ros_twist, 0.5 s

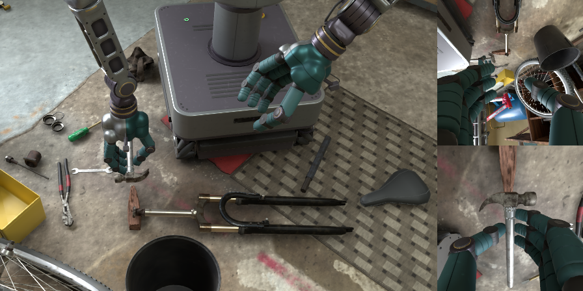R 316 -428 82, 6 0 -100, -6 -100 0, 16, tips 0 -24 231, 37 21 235, 0 21 234, -37 20 234. L 536 -76 502, 2 -58 -81, 99 -11 11, 70, tips 0 50 232, 37 -48 235, 0 -48 235, -37 -47 234. Camera 1372 -420 1402, -62 18 -76, 20 98 7

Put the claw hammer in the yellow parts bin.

right_twist: {linear: {x: -0.005, y: -0.088, z: 0.115}, angular: {x: -0.05, y: 0.10, z: 0.51}}
right_gripper: {position: 0.002}
right_thumb: {thumb_x: 0.000, thumb_y: 0.000, thumb_z: 0.000}
right_index: {index_x: 0.000, index_y: 0.000, index_z: 0.000}
right_middle: {middle_x: 0.000, middle_y: 0.000, middle_z: 0.000}
right_ring: {ring_x: 0.000, ring_y: 0.000, ring_z: 0.000}
left_twist: {linear: {x: 0.000, y: 0.000, z: 0.000}, angular: {x: 0.00, y: 0.00, z: 0.00}}
left_gripper: {position: 0.070}
left_thumb: {thumb_x: 0.000, thumb_y: 0.000, thumb_z: 0.000}
left_index: {index_x: 0.000, index_y: 0.000, index_z: 0.000}
left_middle: {middle_x: 0.000, middle_y: 0.000, middle_z: 0.000}
left_ring: {ring_x: 0.000, ring_y: 0.000, ring_z: 0.000}
